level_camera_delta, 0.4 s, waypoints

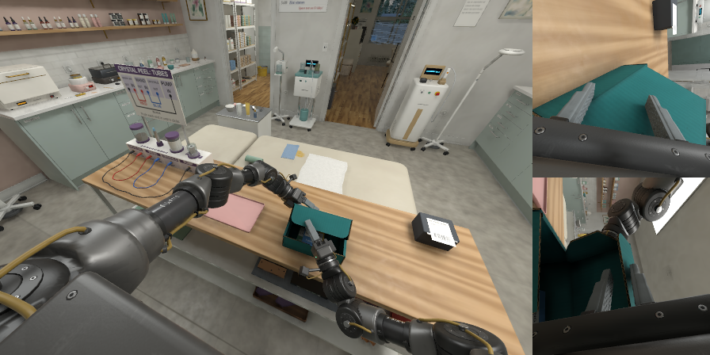R 152 576 408, -34 -27 90, -13 -94 -33, 25. L 187 628 521, 79 56 -26, 34 -74 -58, 73. Base. Camera 735, 0 65 76, 100 0 0

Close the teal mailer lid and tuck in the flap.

R499516498457500518510 L499502499502502499499
